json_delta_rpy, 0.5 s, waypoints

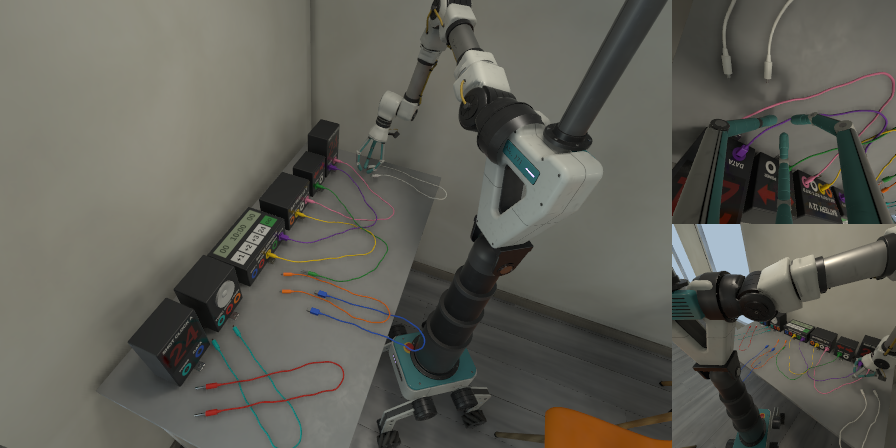R 156 -658 80, 27 7 -96, 39 90 18, 24, tips 0 -19 199, 16 10 200, -16 9 200. Base. Camera 576 498 1029, -18 -66 -73, -98 22 4

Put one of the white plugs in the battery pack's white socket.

{"arm": {"position": {"x": -78.0, "y": -19.6, "z": -9.9}, "rotation": {"roll": -2.8, "pitch": 0.7, "yaw": 32.2}, "thumb": {"thumb_x": 0.0, "thumb_y": -0.4, "thumb_z": 0.2}, "index": {"index_x": -0.3, "index_y": -0.1, "index_z": -0.1}, "middle": {"middle_x": -0.3, "middle_y": 0.2, "middle_z": 0.1}}}
